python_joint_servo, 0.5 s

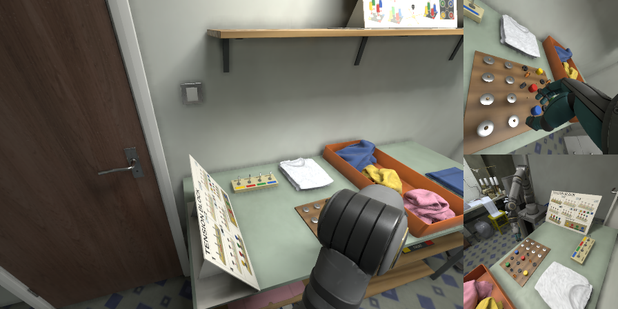R joints 36 17 -29 111 47 25 -55, 319 -394 911, 0 0 -100, 71 -70 0, 36, tips 13 15 104, 20 64 105, 5 64 105. Torso joints 491. Base. Camera 24 134 1483, 80 -22 -56, -27 -96 0
arm.servo_j([0.632, 0.299, -0.501, 1.936, 0.827, 0.432, -0.965])
arm.gripper.move(0.036)
arm.move_thumb(0.013, 0.015, 0.104)
arm.move_index(0.020, 0.064, 0.105)
arm.move_middle(0.005, 0.064, 0.105)
torso.move(0.491)
base.move(0.000, 0.000, 0.000)

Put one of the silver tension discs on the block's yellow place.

arm.servo_j([0.692, 0.349, -0.442, 1.966, 0.967, 0.366, -1.092])
arm.move_index(0.020, 0.065, 0.105)
arm.move_middle(0.006, 0.064, 0.105)
